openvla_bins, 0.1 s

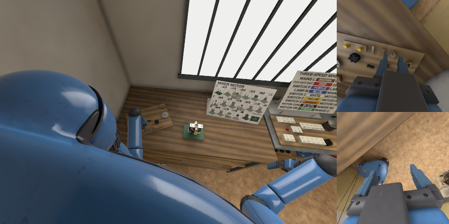R 592 318 650, 0 53 85, 87 42 -26, 94. L -201 128 927, 0 53 85, -93 32 -19, 29. Base. Head 30 58. Camera 921, 0 -53 -85

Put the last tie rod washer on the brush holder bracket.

128 128 128 128 128 128 255 127 128 129 127 130 129 80 128 128 128 128 128
